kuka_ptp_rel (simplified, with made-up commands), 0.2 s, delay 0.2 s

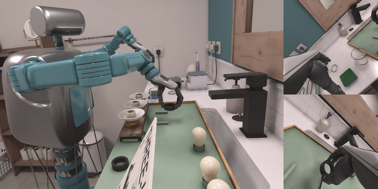R joints 105 24 -95 99 57 -85 89, 574 -80 94, 1 0 -100, 98 -19 1, 42, tips 15 17 124, 24 74 125, 6 75 125. L joints 121 81 -81 129 -96 87 -132, 428 333 226, 0 0 -100, -100 0 0, 96, tips 15 12 123, 21 -106 124, 4 -106 125. Torso joints 257. Base. Camera 567 -836 368, -14 95 -28, 99 11 -9

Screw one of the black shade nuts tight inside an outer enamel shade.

R: PTP_REL {A1 0.70, A2 1.56, A3 1.58, A4 2.34, A5 1.63, A6 2.44, A7 -5.80}
R: GRIP(27.3)
L: PTP_REL {A1 0.02, A2 0.10, A3 0.03, A4 0.04, A5 0.04, A6 -0.01, A7 -0.05}
